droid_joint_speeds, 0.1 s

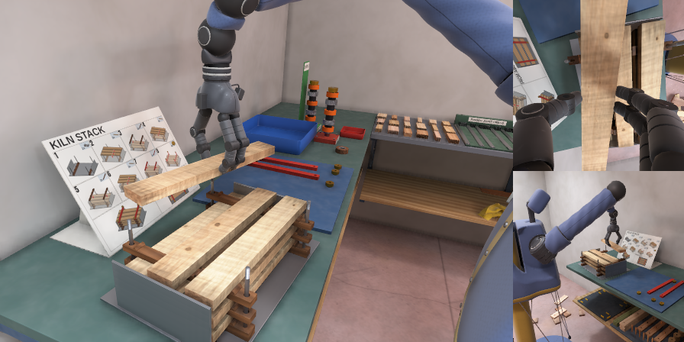R joints 127 11 -115 101 -66 33 2, 710 79 1085, -2 1 -100, -100 5 2, 52, tips 0 -38 176, 15 36 177, -15 36 178. Torso joints 624. Base. Camera 193 617 1372, 55 -74 -39, -79 -61 5

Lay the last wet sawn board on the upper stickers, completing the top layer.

[-0.08, -0.22, -0.03, -0.10, 0.13, -0.07, -0.36, 0.76, 0.000, 0.000, 0.000, 0.000, 0.000, 0.000, 0.000, 0.000, 0.000, -0.002, 0.000, 0.000, 0.00]
